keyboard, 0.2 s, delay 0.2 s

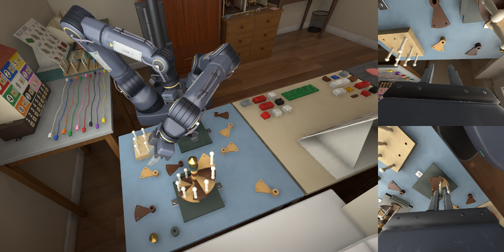R -77 497 566, 16 98 -6, 37 -1 93, 10. L -174 502 338, -60 80 -7, 12 0 -99, 36. Base. Camera 1363, -7 72 69, 100 9 0

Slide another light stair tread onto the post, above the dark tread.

R> x9 L> f21 q1
